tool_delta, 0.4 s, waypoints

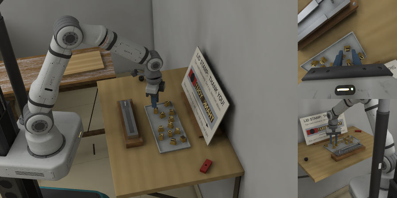R -30 1180 1379, 1 100 0, 25 0 97, 28. Camera 1242, -3 64 77, 100 5 0

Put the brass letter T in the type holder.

R496500534500500499500
